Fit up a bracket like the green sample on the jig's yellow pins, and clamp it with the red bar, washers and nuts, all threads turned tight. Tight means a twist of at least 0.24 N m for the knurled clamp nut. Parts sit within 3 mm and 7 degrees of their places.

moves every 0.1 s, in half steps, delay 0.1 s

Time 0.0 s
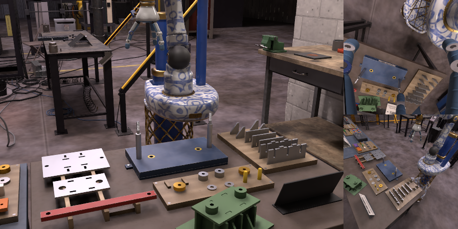C519 R476548615500600500597500523142t500418647i571541647m429541647e498490693

hold
R506500492t500506500i495497500m505497500
R514500476t500512500i490494500m510494500
R531500452i490494500m510494500
R546500430t500509499i491495499m509495499
R547500429t500506500i491495500m509495500
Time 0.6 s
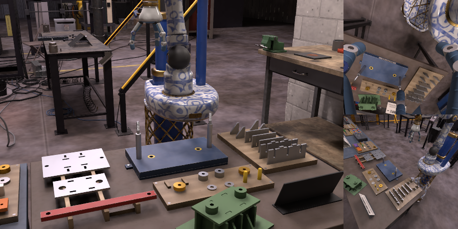C519 R481548608500600500597500523124t500430647i561535647m439535647e499489688

R534500445t500506500i490495500m510495500
R519500469t500506500i490494500m510494500
Rt500507500i490494500m510494500
Rt500507500i490494500m510494500
Rt500508500i490494500m510494500
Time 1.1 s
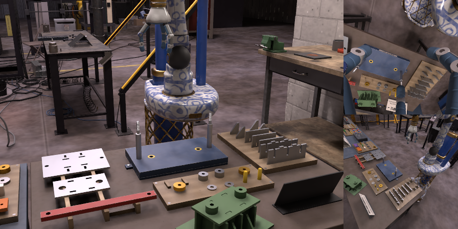C519 R487548598500600500597500523096t500439647i547527647m453527647e502488677

Rt500508500i490494500m510494500
Rt500509500i490494500m510494500
Rt500509500i489494500m511494500 B501499501
Rt500509500i489494500m511494500 B507496505
Rt500512500i489494500m511494500 B517492512
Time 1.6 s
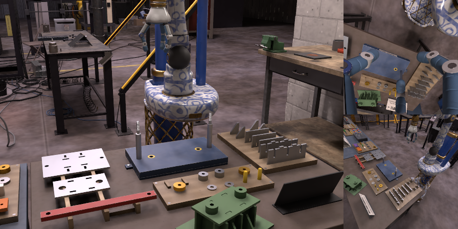C519 R487548598500600499597500523065t500452647i532519647m468519647e502488678

Rt500512500i489494500m511494500 B528487519
Rt500512500i490494500m510494500 B536483524
Rt500512500i495497500m505497500 B540481527
Rt500512500i496497500m504497500 B541480528
Rt500510500i498499499m502499499 B539481527
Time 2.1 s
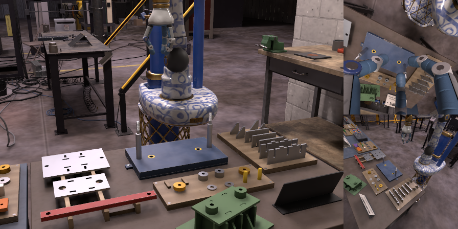C519 R491548578500600500595500531034t500470647i519511647m481511647e500488661

Rt500509496i486492493m514492493 B534484524
Rt500502500i499499500m501499500 B525488517
Rt500505498i495497498m505497498 B514493510
Rt500513495i488493493m512493493
Rt500501501i504502502m496502502
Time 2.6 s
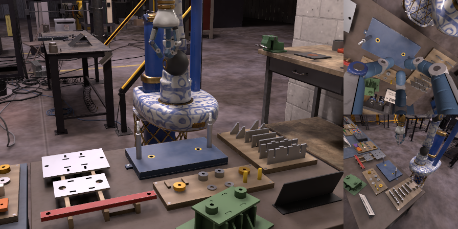C519 R495548563500600500593500537017t500480645i513507645m487507645e499488645

hold
hold
hold
hold
R501500498i501501500m499501500
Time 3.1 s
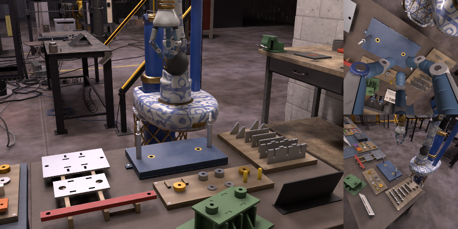C519 R495548564500600500593500537023t500480646i517509647m483509647e499488645

R505500489499500502500
R513498473498500504500
R524498452500500506500
R537504433498500510500
R550512417498500510500
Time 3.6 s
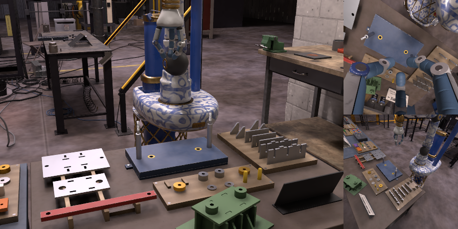C519 R499548556496600499593504537024t500480647i517510647m483510647e501488640

R562520402498498510500e543516407
R574536390499498508500e542526394
R582554385498498504500e540538387
R591572384498496499500e538552382
R597588386500496496500e535566380
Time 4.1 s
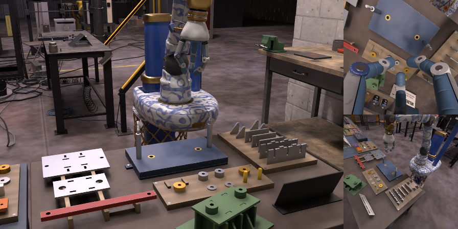C519 R518557530490599499592510538024t500480647i518510647m482510647e513494614

R596602393500498489500e528578382
R594612405502502484500e519586391
R588616418504504480500e511592401
R577614430505506478500e506594414
R565608443503508477500e499590428
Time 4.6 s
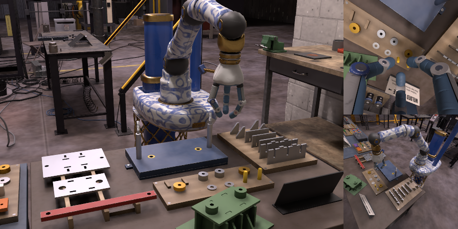C519 R542584505500600504592498538024t500480647i517510647m482510647e521516583

R553598455503510477500e495584439
R541584463505512478500e493578454
R531568472503512482500e493562465
R519550480504510486500e490548478
R511530489502506490500
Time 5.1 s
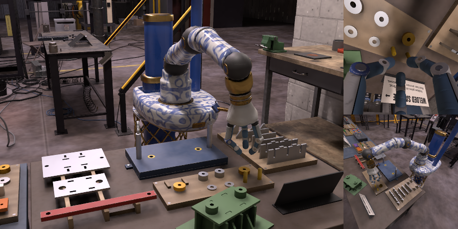C519 R554606495518598508594481529024t500480647i517510647m482510647e521538568

R505514493
hold
hold
hold
hold
R496508498
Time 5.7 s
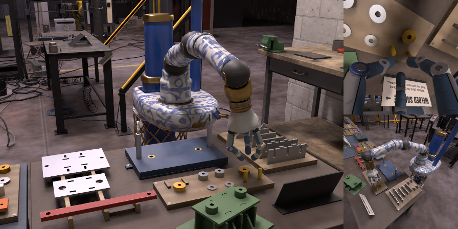C519 R555609494521597508594478527024t500480647i517510647m482510647e520542566

R493520497500502500500
R493532497
R494538498
R498542499
R500542500t500503500i497498500m503498500
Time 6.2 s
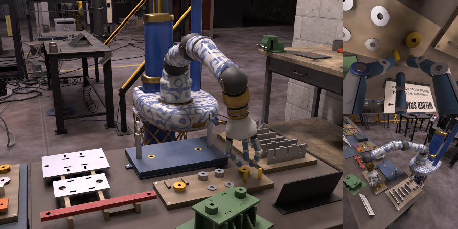C519 R554615493521597508594478526024t500480647i517510647m482510647e519544565

R500534500t500505500i495497500m505497500
R500526500
R500514500t500505500i495497500m505497500
Rt500505500i495497500m505497500
Rt500505500i495497500m505497500
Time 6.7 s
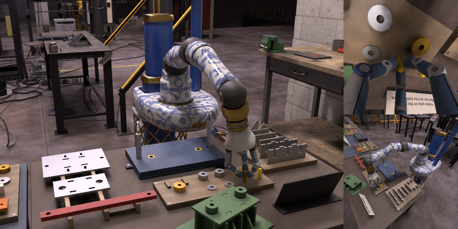C519 R554623493521597508594478526014t500485647i513507647m487507647e519547564

Rt500501500i495497500m501499500
Rt500504498i495497497m506497497
Rt500510494i487493491m514492491
Rt500515492i482490487m520489487
Rt500512494i486492491m516491490
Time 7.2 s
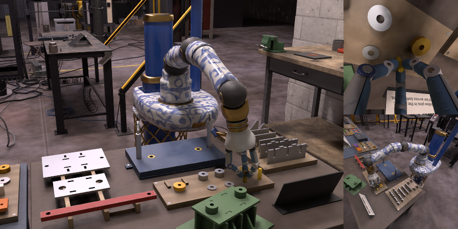C519 R554623493521597508594478526008t500488647i510505647m489506647e519547565

hold
hold
R500486500
R497470501
R488454514
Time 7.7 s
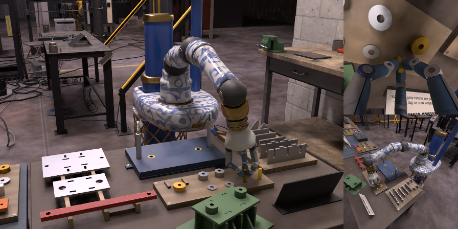C519 R554622493521597508594478526006t500489646i509505646m490506647e519547565

R472450530
R450458553i486492491m516490490
R433476574t500513493i484491489m518489488
R427486587t500515492i482490488m519488487
R427488591t500515491i481490487m520488485
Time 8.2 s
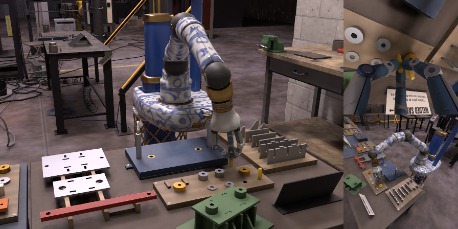C519 R543613505521597507594478526006t500489646i509505646m490506647e511527573

R433490593m520488486
R438490598503500499500
R447490601
R454490605
R468498604
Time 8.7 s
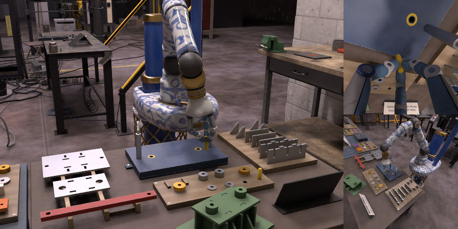C519 R527610530522597507594477526006t500489646i509505646m490506646e500507591

R480510596
R490524561
R496530526
R498522504
hold
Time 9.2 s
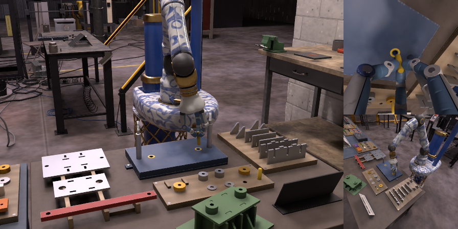C519 R523615547522597508594477526006t500489646i509505646m490506646e498500602

R500500500
hold
R500500500499500502500
R502502501498500506500
R503506499499500508500
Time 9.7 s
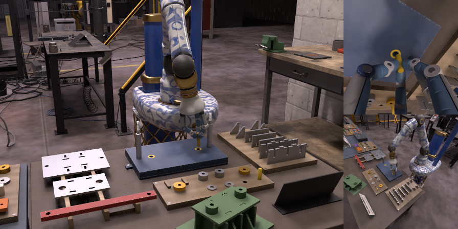C519 R523616547521598508594478526006t500489646i509505646m490506646e498500601

R503508497497500512500
R503510497496500514500
R503510499
R500510500498500504500i482489488m520487486
R498510499
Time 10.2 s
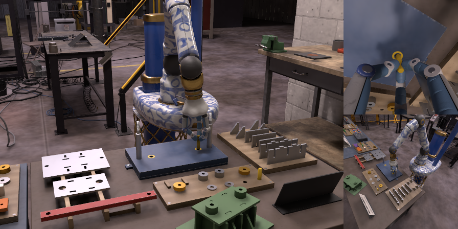C519 R523618546512599506595487527006t500489646i509505646m490506646e502500600

R500510500
R500510500
R500510500
R500510500
R500512500
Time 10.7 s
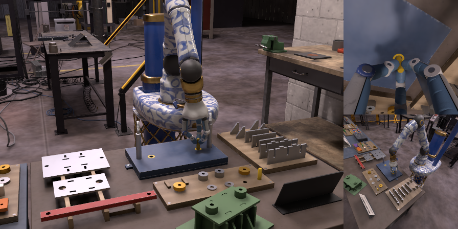C519 R523621546512599505595487527006t500489646i509505646m490506646e502501598

R500510500
R500508500
hold
R499502502
hold
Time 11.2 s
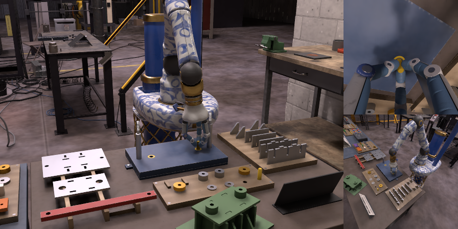C519 R523623546512599505595487527006t500489646i509505646m490506646e502502597

hold
R500500500t500512494i486492491m515489490
R500498500t500504498i495497497m505496497
Rt500499500i501500500m499500500
R500496500t500499500i501501500m499501500
R500488500t500498500i502501500m499501500
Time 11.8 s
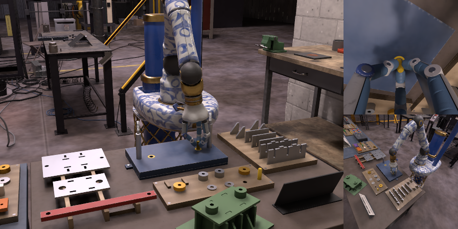C519 R523623546512599505595487527009t500487646i510505646m488506647e502502597

R500478500t500498499m499501499
R500474500t500495499i505503499m496503499
R500476500t500496500i505503500m496503500
R500486500
hold
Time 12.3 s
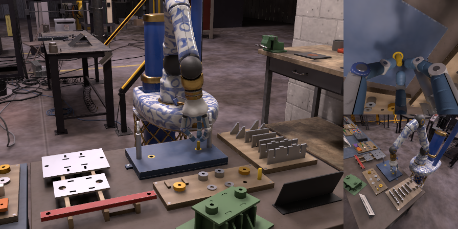C519 R523618546512599505595487527019t500482646i515508646m485509646e502500600

hold
Rt500499500
hold
R501492498500502500500
R499478493499506502500
R496472472500512506500t500499500i501501500m499501500
R490474442500520511500
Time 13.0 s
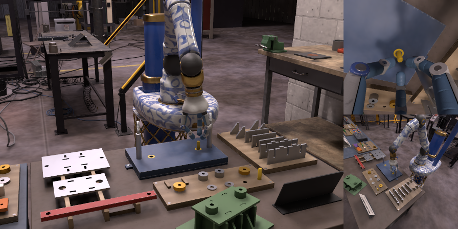C519 R523615545511599505596488524021t500481646i516509646m484509647e502499602

R490482414499528513500i501501500
R500490400497532512500m499500500
R515496400495532513500
R533498405494532515500
R551498415494534515500
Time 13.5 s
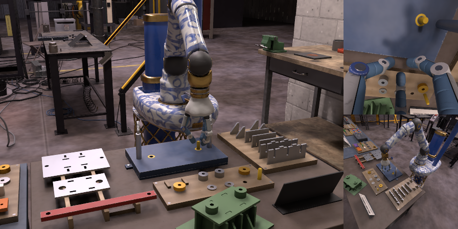C519 R524611522501600502600499498024t500480646i517510646m483510647e508506591

R566496424492534514500
R580496433490534513500
R590496444490532513500
R597498454489530511500
R603498460489528511500
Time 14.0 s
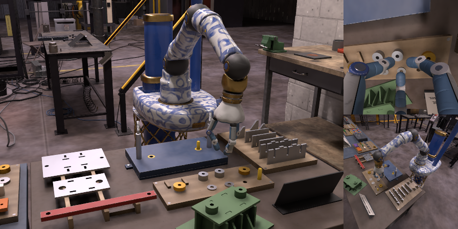C519 R543610505489599497594510468024t500480646i517510646m483510647e524521580

R602502469489528511500
R598510473489528511500
R575520481491524507500
R543528490491516505500
R517522496495510502500
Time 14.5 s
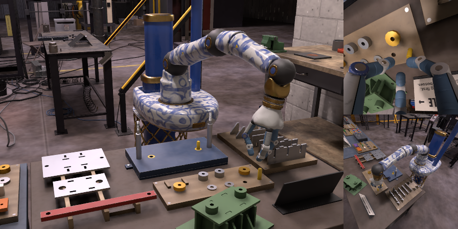C519 R566612498480598493583513446024t500480646i517510646m483510647e541541575

R504510500
hold
hold
R501510498
R501520498
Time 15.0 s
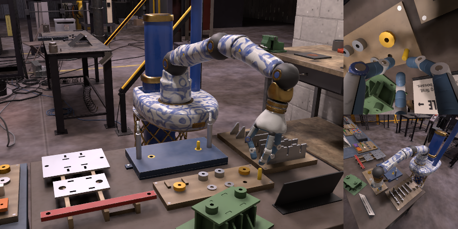C519 R567614498479597492581513443024t500480646i517510646m483510647e543544574

R501532498498500499500
R503536499t500502500i498499500m503499500
R502534501t500504500i496498500m505497500
R500526500
R500514500t500504500i496498500m505497500
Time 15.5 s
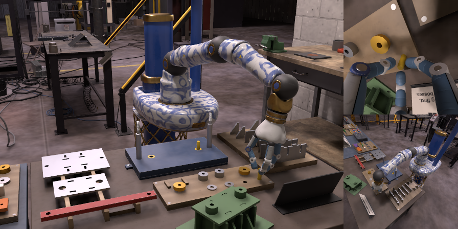C519 R567623497479597492581512443019t500482646i515509646m485509647e544547574

Rt500504500i496498500m505497500
R500500500t500504500i496498500m505497500
Rt500504500i496497500m505497499
Rt500501500i499499500m502499499
Rt500506497i492495495m509495494
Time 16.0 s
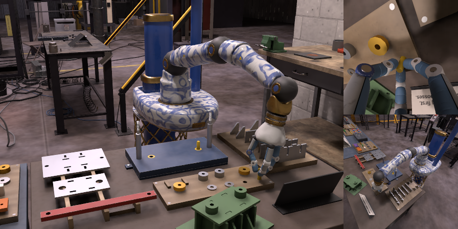C519 R567624497479597491581512443009t500487647i511507647m490506648e544548574

Rt500512493i485491489m516491489
Rt500516491i480489486m521488486
Rm519489487
Rt500514492
R500496500i482489488
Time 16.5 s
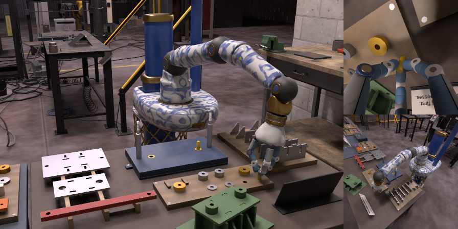C519 R567624497479597492581512443006t500488646i510506646m492505646e544548574

R500486500
R497474501
R490458504
R476448510
R448450520
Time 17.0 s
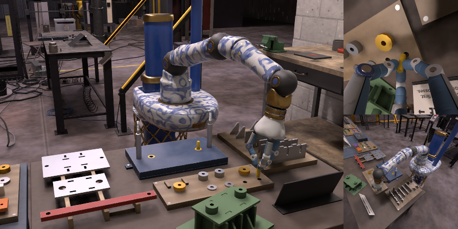C519 R566618498479597491581512443006t500488646i510506646m492505646e543544574

R422462532
R406476539
R403488542
R401496541
R401496541
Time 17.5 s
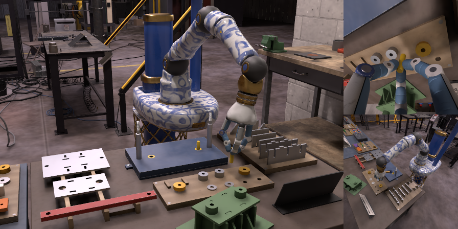C519 R545611506480597491582512443006t500488646i510506646m492505646e533522582

R401496541m518488487
R401496541
R401496541
R403496542
R403496540
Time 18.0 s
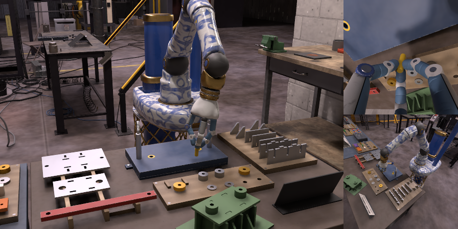C519 R518611517480597491582512443006t500488646i510506646m492505646e521509591

R403496540
R401496539
R403498540
R408508540
R418520535
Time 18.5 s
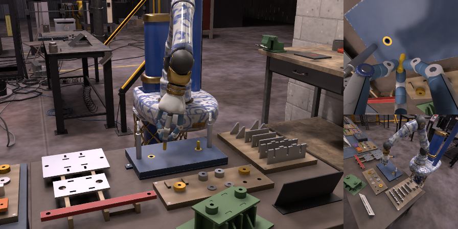C519 R493610527479597491582512443006t500488646i510506646m492505646e510502598

R448528522
R476530510
R495520502i481490488m517488488
hold
hold
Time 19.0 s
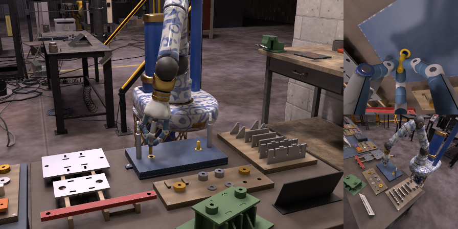C519 R483616531479597491581512443006t500488646i510506646m492505646e506502597

R500498500
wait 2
R500502500501500498500
R499504497502500494500
R499506497503500493500e493506491
R499508497504500491500e494508489
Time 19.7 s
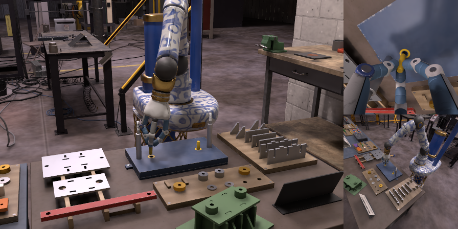C519 R483617531481598492582512443006t500488646i510506646m491505646e505503596

R499510497503500493500e491508490
R498510499
R499510502
R501510503
R500510500
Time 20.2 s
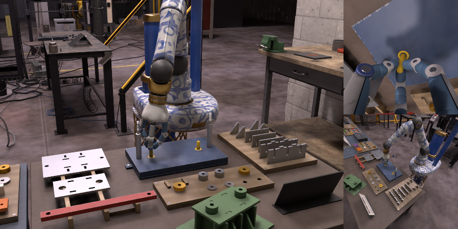C519 R483619530485599494582509444006t500488646i510506646m491505646e504504594

R500510500
R500510500
R500510500
R500510500
R500510500
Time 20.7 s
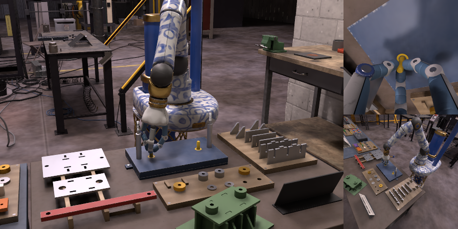C519 R483622530485599494582509444006t500488646i510506646m491505646e504505593

hold
R500502500
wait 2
Rt500508496i490494494m509494495
R500498500t500499500i499500500m501500500
Ri501500500m499500500
R500496500t500499500i501501500m499501500
